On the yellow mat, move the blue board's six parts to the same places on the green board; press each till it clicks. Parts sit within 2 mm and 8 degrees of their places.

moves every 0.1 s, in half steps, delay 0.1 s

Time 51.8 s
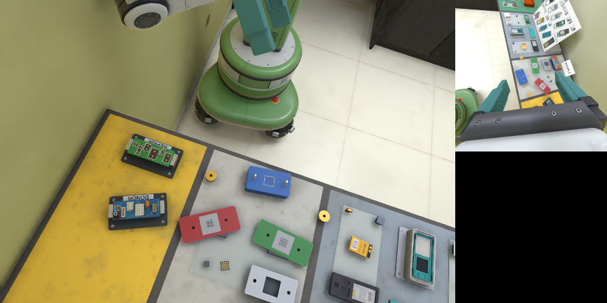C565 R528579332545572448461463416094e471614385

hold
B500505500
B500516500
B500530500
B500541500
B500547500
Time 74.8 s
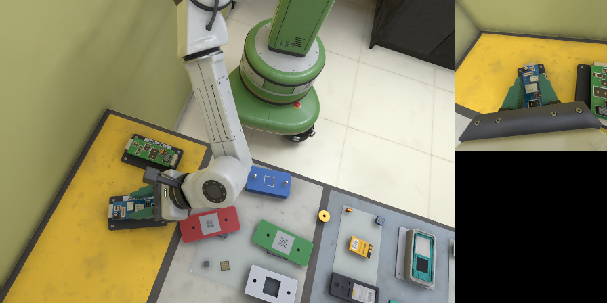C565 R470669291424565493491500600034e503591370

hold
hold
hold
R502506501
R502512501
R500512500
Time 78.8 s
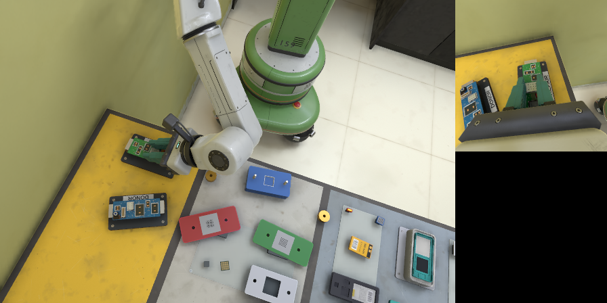C565 R475672326426563524531500595024e498592383

R500506500498498495510
R500502500
hold
hold
hold
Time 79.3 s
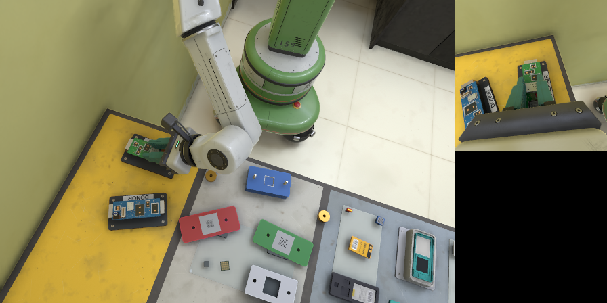C565 R474672326427564524531500595024e498590384

hold
hold
hold
R502492501
R499484497500500500491
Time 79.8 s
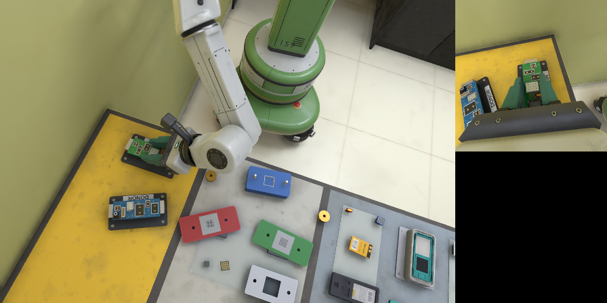C565 R474672326427565523530500595034e498590384

R494476481500492500500
R486472457499482502500
R477478427499472502500
R471486404499468502500
R468496391499466502500e516504456
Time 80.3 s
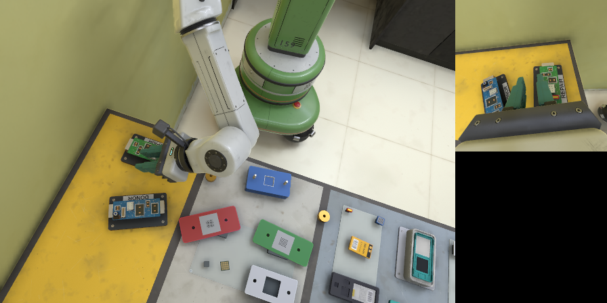C565 R471666315424564512516500599025e498587382

R469506394499466502500
R475516413502470501500
R484522440500476500500
R493516470499484502500
R497506492
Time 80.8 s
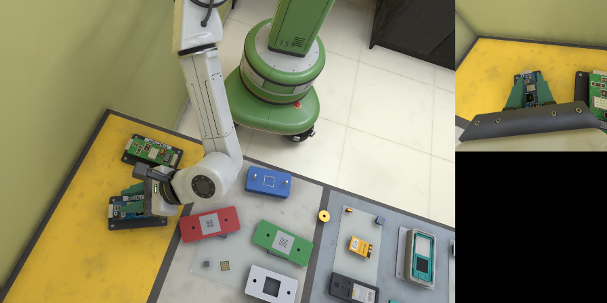C565 R465669294423564495493500600025e502591373

R501502498
hold
hold
R500506500
R500512500e496516507
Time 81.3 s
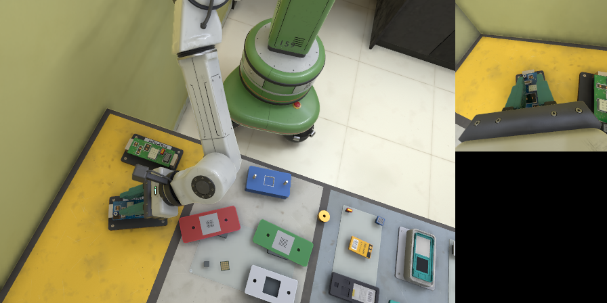C565 R464670293423563492490500599025e502592372

R500512500e493526510
R499506502e495524509
hold
hold
hold
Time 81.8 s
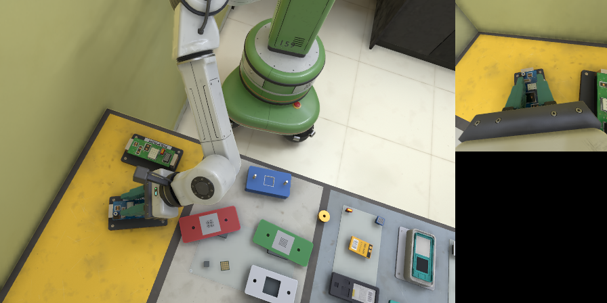C565 R464672293423563492490500599025e501597374

R500498500500500500475
hold
hold
R500500500
hold
hold
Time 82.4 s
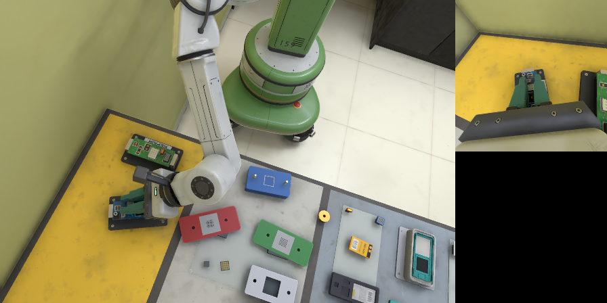C565 R464672293423563492490500599016e501597374

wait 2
R500492500
R501484503498502499500
R503478517500508500500
R505478534500514500500
R509480556501520498500e492478520
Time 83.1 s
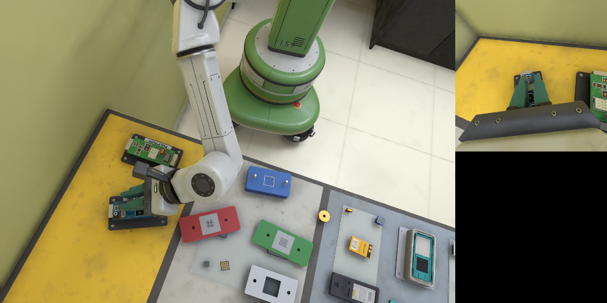C565 R464669294423563494492500600016e501595375

R512484578501524498500e489480530
R514492595500526500500e486484540
R516502605500528500500
R514502599500528500500
R513512588500526500500
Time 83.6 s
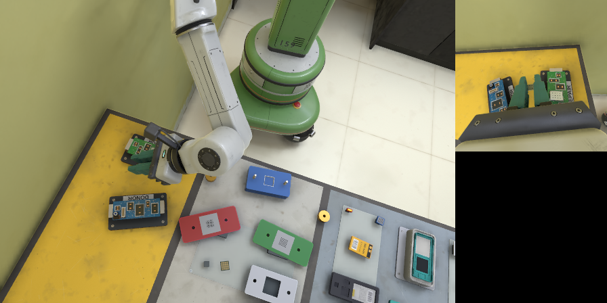C565 R468666315423564510513501599016e497590384

R511518566502524501500
R508520547503520499500
R505514525501512498500
R502504510500504500500
hold
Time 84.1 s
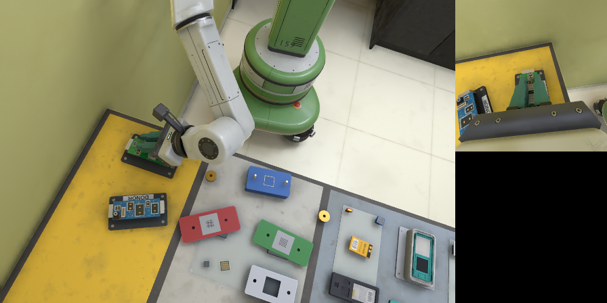C565 R470670331427564524531500595016e495594391

R501500498
hold
R501502498
R501506498
R501510498
R500510500
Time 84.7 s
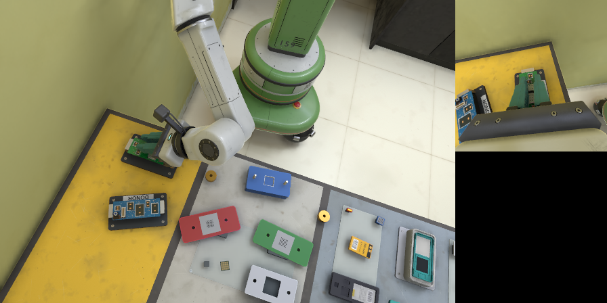C565 R470671330427564524531500595016e496594391

R500514500
R502526501
R502532501
hold
hold
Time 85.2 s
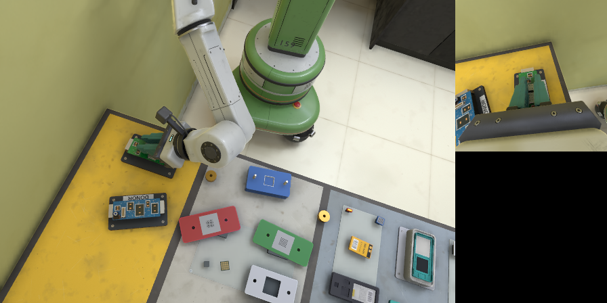C565 R470672330425561525532500595016e496596389

R500516500
R500506500498500495510
R500502500
hold
hold
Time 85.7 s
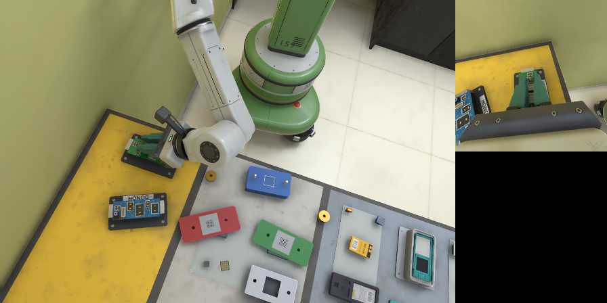C565 R470672330426563525532500595016e496596390

hold
hold
hold
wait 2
R500492500
R499484497500498500504
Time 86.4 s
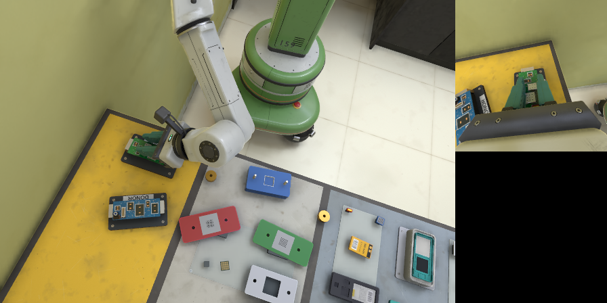C565 R470672330427563524532500595026e496596390

R497480487500492500500
R494480472500488500500
R490480454500484500500
R486484439500482500500
R483490424500480500500
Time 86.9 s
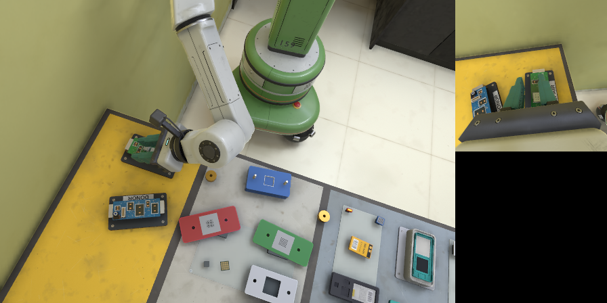C565 R469667323425563517522500597030e496593389

R480494411500478500500
R479498406499476502500
R479502406499476502500
R480506416499478502500
R485510429498480499500
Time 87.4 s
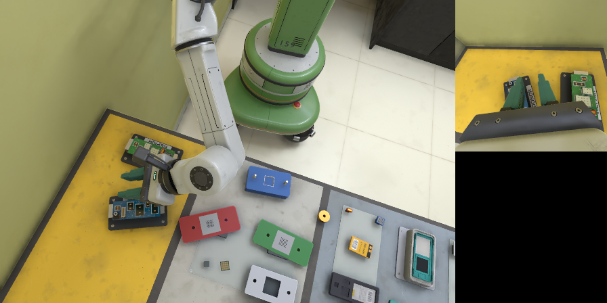C565 R463666300422563502503500600030e500594377

R489516447498482499500
R492518462500484500500
R496514482499490502500
hold
hold
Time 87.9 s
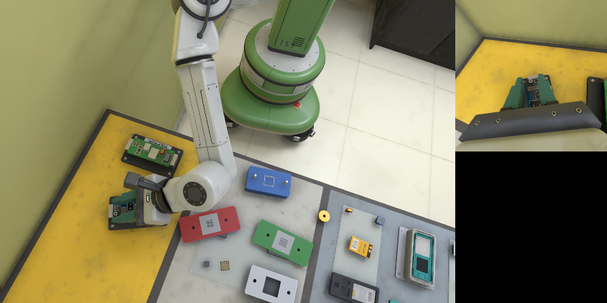C565 R461670289422563492490500600030e502598372

R500498500
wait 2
R500506500
R500510500
R500510500
R500506500
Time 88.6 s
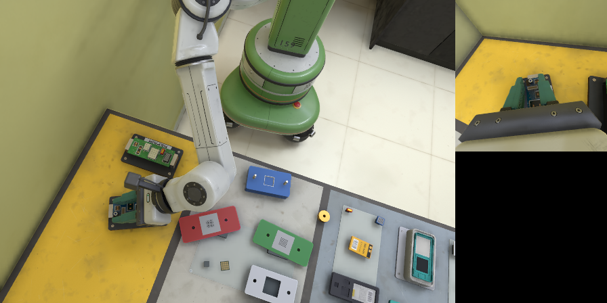C565 R461671289422563492490501600030e502599372

hold
hold
R500498500501500498470
hold
hold
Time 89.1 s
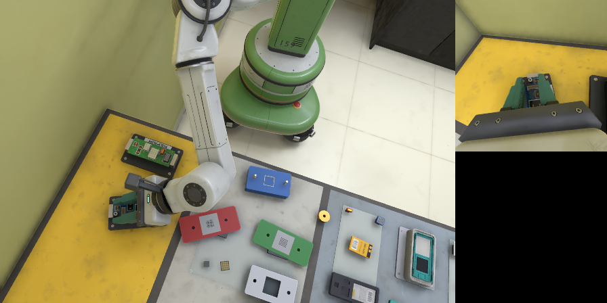C565 R461672289423563492490500600030e502600372

hold
hold
hold
hold
R502500501
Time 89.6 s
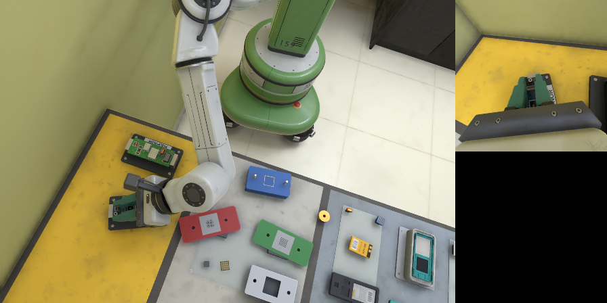C565 R461672289423563492490500600020e502599372

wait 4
R500492500
R501484503
R503476517500506500500
R504476536500514500500
R505480561500522500500
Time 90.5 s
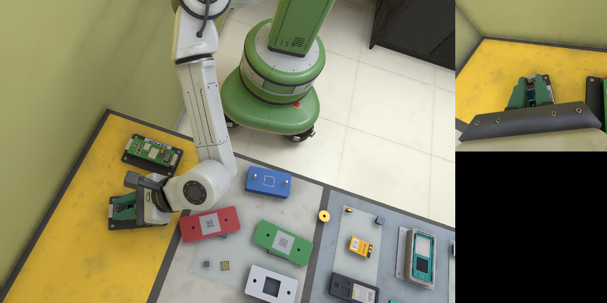C565 R461669290423563493491500600020e501598373

R508486581502526501500
R511492598502526501500
R512498607500528500500e482490558
R512504605500528500500
R511510593502526501500
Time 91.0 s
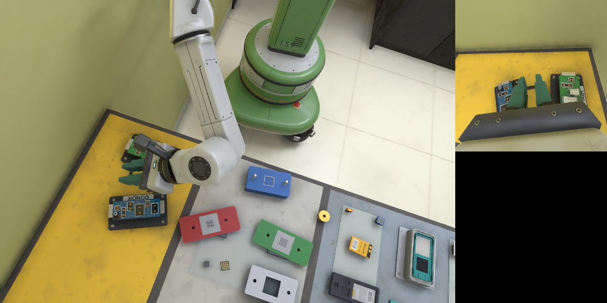C565 R464666312423563510513501599020e497595384

R506514571502524501500
R506522550500520500500
R505514525500512500500
hold
R500500500
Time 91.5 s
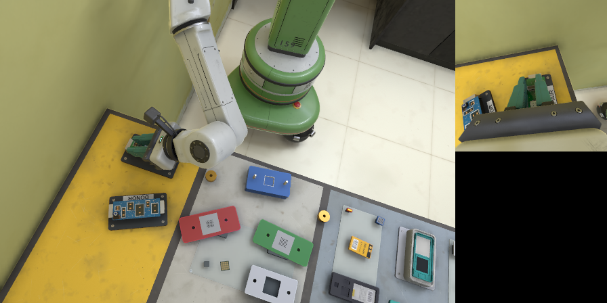C565 R466670328426563524531500595020e495598391

hold
R500500500
R500502500
R499506502500498500500
R499510502
R500512500
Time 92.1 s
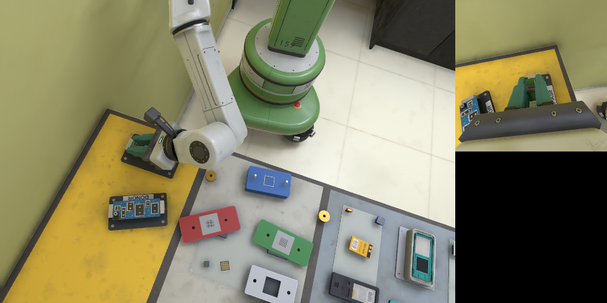C565 R465670328426563524531500595020e495598391

R500516500
R500524500
R500530500
hold
hold
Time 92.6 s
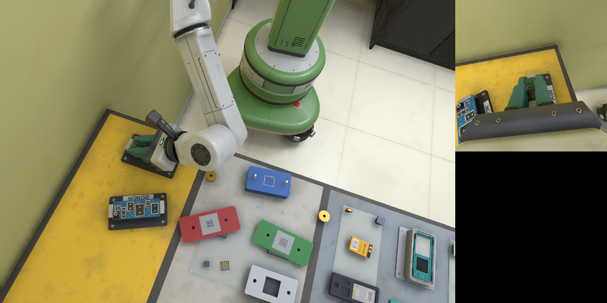C565 R465671328425561525531499595020e496599390

R500516500
R500504500496498494510
R500502500
hold
hold
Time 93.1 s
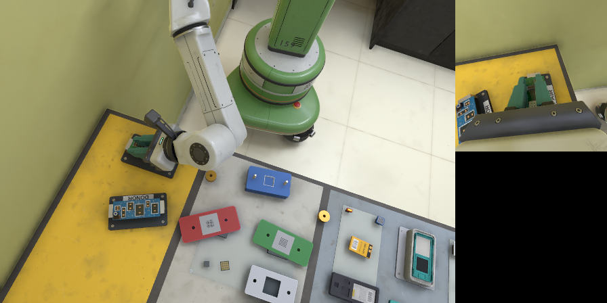C565 R465672328426562525531499595020e495599391

hold
hold
hold
hold
R500492500
R499484497500498500487
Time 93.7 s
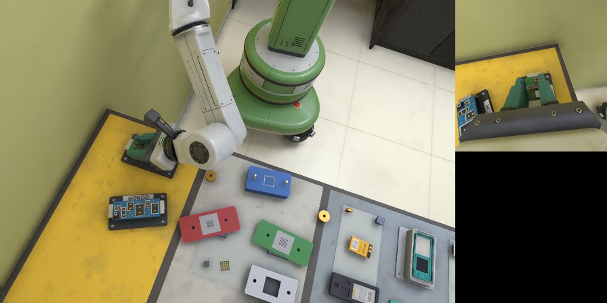C565 R466672328426563523530500595030e495599391

R495478484500490500500e499478497
R491476464500480500500e501472494
R488480440499472502500
R486488418499468502500
R479488397499464502500
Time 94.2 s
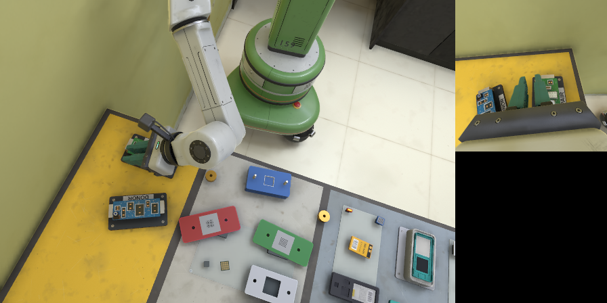C565 R464667319423563512515500599017e496595390

R477496387500462500500
R479504392500464500500e512504455
R483510406500466500500
R487516428499468502500
R492522451499474502500
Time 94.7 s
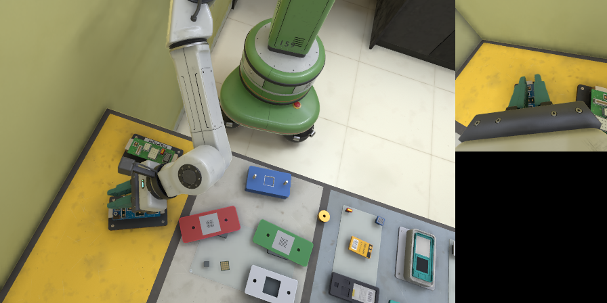C565 R458666294423562490487500599017e499595379

R495514475500484500500
R498506490
hold
hold
hold
R501500503498508499500
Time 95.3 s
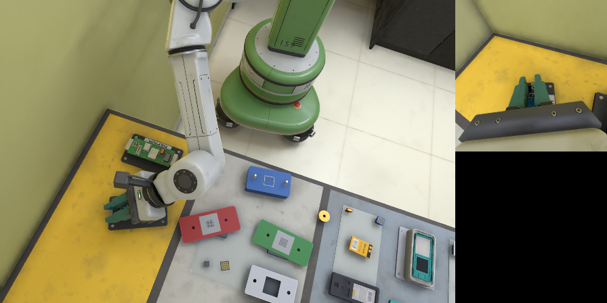C565 R457670287424562480474500597017e500598377

R501500503498516499500
R502500501500518500500
R499498502499518502500
R499498502499512502500
hold
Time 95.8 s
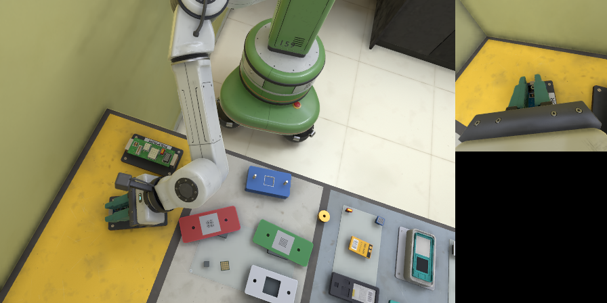C565 R457670288422562489486500599017e501600373

hold
hold
R499506502501504498500
R499510502501508498500
R501510503
R502506501
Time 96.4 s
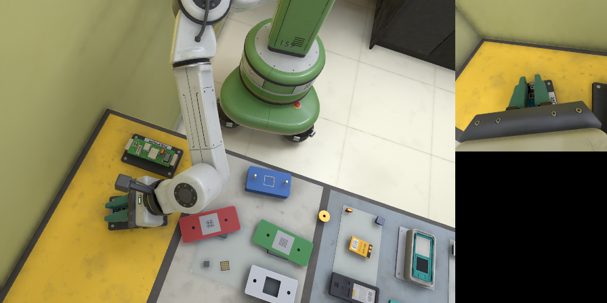C565 R457671288422563493491500600017e502601371

hold
R500500500
R500498500499500502483
hold
R500500500500500500500
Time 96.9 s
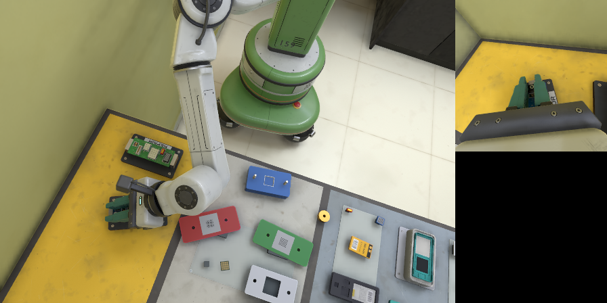C565 R457672288422562493492500600017e502601371

hold
hold
hold
hold
hold
R500492500
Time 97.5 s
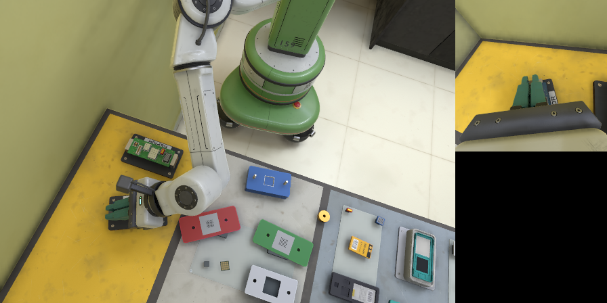C565 R457672288422562493492500600008e502602371

R501484503
R503478515500506500500
R504478531500512500500
R507482548500516500500
R507486564500518500500e486480531
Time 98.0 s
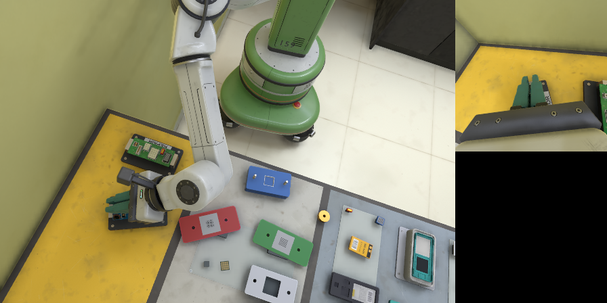C565 R458668293422562497497500600008e501599373

R510490581500520500500
R513494597502522501500
R514500604503524499500
R513502601501524498500
R512506591500522500500e486496549
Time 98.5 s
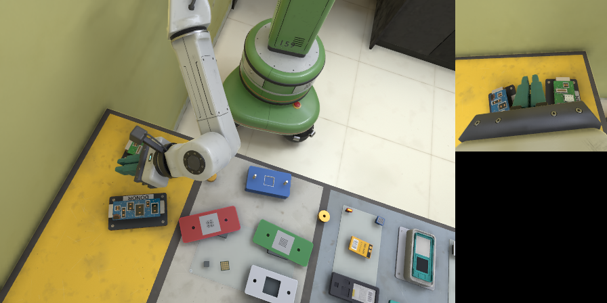C565 R461666316423562512516500599008e497596385

R511512575500520500500
R509516556502518501500
R506518541500514500500
R502512521500508500500
hold
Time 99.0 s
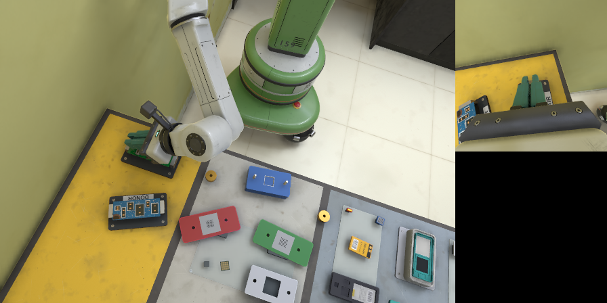C565 R463669332425562524530501595008e495597395

hold
hold
R502504501
R502510501
R500512500
R500512500
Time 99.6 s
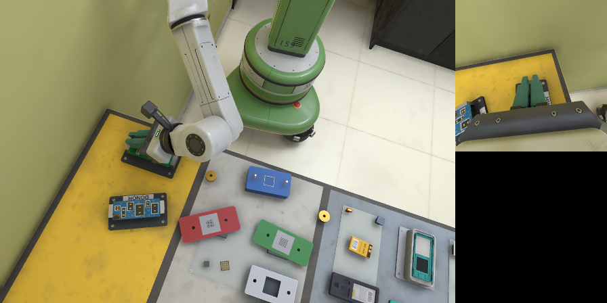C565 R463671332425562524531500595008e495599395

R500520500
R500528500
R500530500
hold
hold
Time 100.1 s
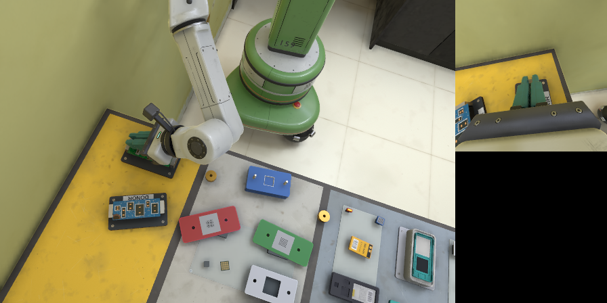C565 R463671332424560525532500595008e495600394

R500516500
R500504500499500493510
R500502500
hold
hold
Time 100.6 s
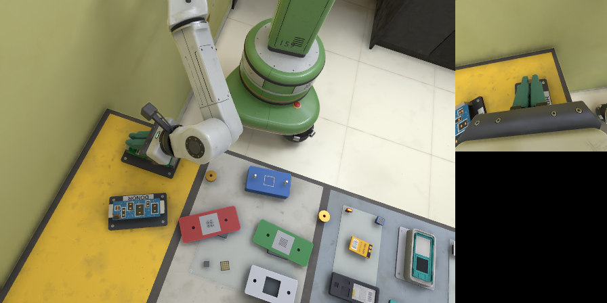C565 R463672332426562525532499595010e495599394

hold
hold
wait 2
R500490500
R506478501500500500540
R532454503499500502540
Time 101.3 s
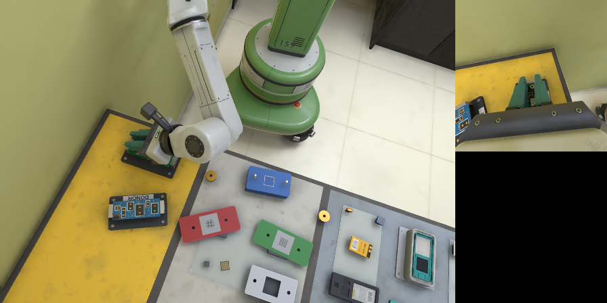C565 R463671332426562525532500595018e495599395

R563432503499500502540
R581426503500500500540e509400478
R577434503501500498540e516390463
R549458505502500501540e514430478
R519488503500500500532e505484491
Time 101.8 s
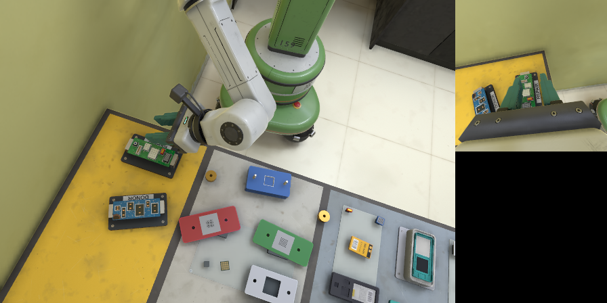C565 R480655333425562524531500595042e496582392

hold
hold
R500500500
hold
hold
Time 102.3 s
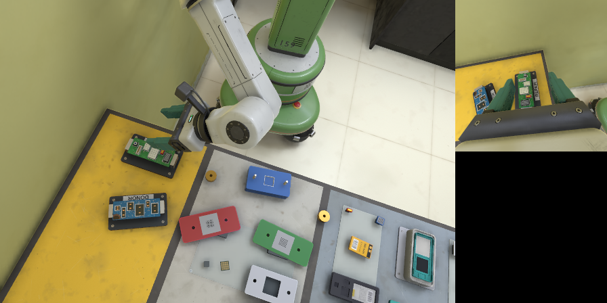C565 R481654333425562524531500595070e497580391

hold
hold
hold
hold
hold
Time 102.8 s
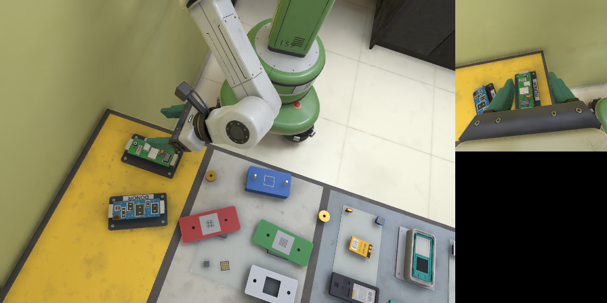C565 R481654333425562524531500595070e497580391

hold
hold
hold
hold
hold
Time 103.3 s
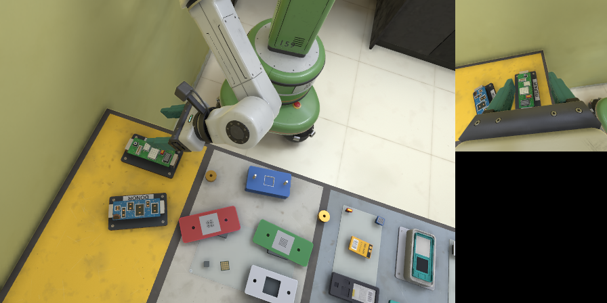C565 R480654333425562524531500595070e497580391

done
